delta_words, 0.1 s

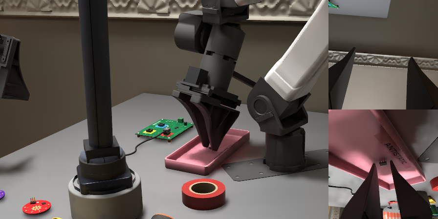R 66 320 826, -35 90 -26, 61 1 -79, 20. L -292 223 880, 51 38 77, -80 -11 58, 75. Camera 340, -2 29 96, 100 5 0

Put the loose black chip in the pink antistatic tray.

R right 1 up 10 near 1 tipaway 0 L right 0
